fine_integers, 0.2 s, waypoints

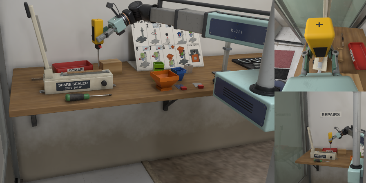R 626 537 999, -15 86 -48, 99 17 0, 41. Base. Camera -733 817 1296, 88 -31 -37, -32 -95 3
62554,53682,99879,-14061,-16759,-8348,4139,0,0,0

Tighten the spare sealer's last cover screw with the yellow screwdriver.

62504,60000,99845,-14090,-16715,-8486,3163,-6,-1,0
